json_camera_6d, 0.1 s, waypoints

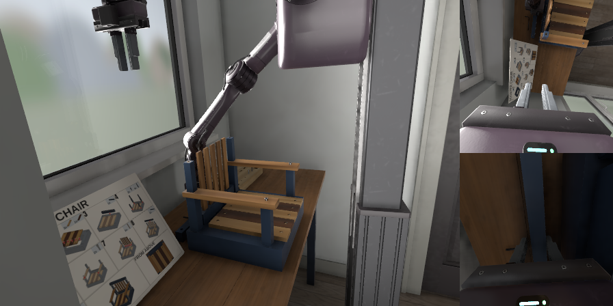R -109 229 1071, 7 96 29, 91 5 -42, 37. L -228 -198 609, 7 95 29, 93 4 -36, 22. Base. Camera 546, -7 -96 -29
{"right": {"position": [-0.109, 0.229, 1.071], "rotation": [0.412, -0.290, 0.864, 0.908, 0.054, -0.415], "gripper": 0.037}, "left": {"position": [-0.228, -0.198, 0.609], "rotation": [0.357, -0.296, 0.886, 0.932, 0.041, -0.361], "gripper": 0.022}, "base": [0.000, 0.000, 0.000]}

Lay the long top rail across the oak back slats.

{"right": {"position": [-0.109, 0.229, 1.072], "rotation": [0.412, -0.287, 0.865, 0.909, 0.062, -0.413], "gripper": 0.000}, "left": {"position": [-0.228, -0.199, 0.609], "rotation": [0.352, -0.295, 0.888, 0.934, 0.042, -0.355], "gripper": 0.023}, "base": [0.000, 0.000, 0.000]}
